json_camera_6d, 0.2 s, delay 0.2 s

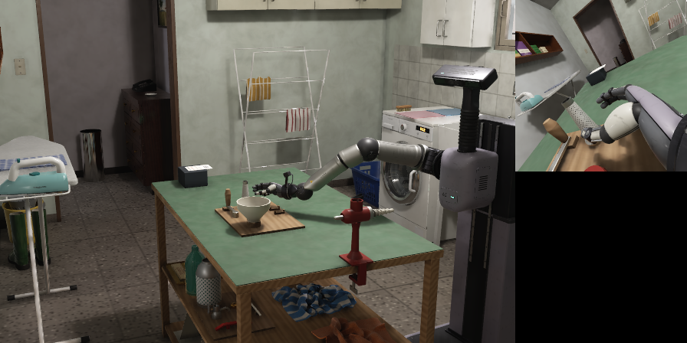R -5 78 2453, -97 21 -7, -13 -25 96, 50, tips 12 8 104, 20 70 105, 6 71 106, -9 33 55. Base. Camera 784, -1 -97 -26
{"arm": {"position": [-0.005, 0.078, 2.453], "rotation": [-0.183, -0.945, -0.271, -0.127, -0.250, 0.960], "gripper": 0.050, "thumb": [0.012, 0.008, 0.104], "index": [0.020, 0.070, 0.105], "middle": [0.006, 0.071, 0.106], "ring": [-0.009, 0.033, 0.055]}, "base": [0.000, 0.000, 0.000]}

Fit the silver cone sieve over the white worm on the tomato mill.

{"arm": {"position": [-0.040, 0.092, 2.453], "rotation": [-0.182, -0.945, -0.270, -0.128, -0.249, 0.960], "gripper": 0.050, "thumb": [0.013, 0.008, 0.104], "index": [0.020, 0.071, 0.105], "middle": [0.006, 0.071, 0.106], "ring": [-0.009, 0.034, 0.055]}, "base": [0.000, 0.000, 0.000]}
